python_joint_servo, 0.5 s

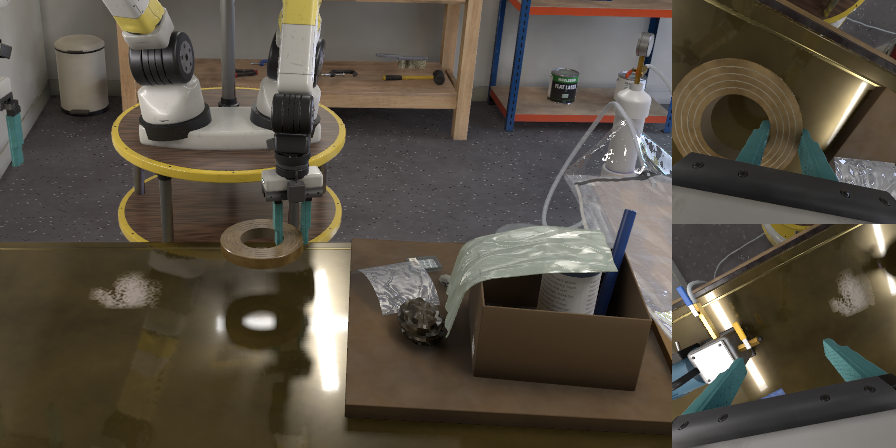R joints 18 27 -13 79 -2 70 -14, 578 -449 286, 0 0 -100, 27 96 0, 110. L joints -15 35 -10 109 -6 37 19, 569 105 96, 0 1 -100, -14 99 1, 40. Camera 2130 -45 949, -88 13 -46, 13 99 4
right.servo_j([0.316, 0.464, -0.232, 1.376, -0.038, 1.229, -0.238])
right.gripper.move(0.110)
left.servo_j([-0.257, 0.615, -0.177, 1.910, -0.108, 0.646, 0.340])
left.gripper.move(0.040)

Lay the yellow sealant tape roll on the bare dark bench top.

left.servo_j([-0.464, 0.716, -0.158, 1.815, -0.075, 0.671, 0.541])
left.gripper.move(0.001)
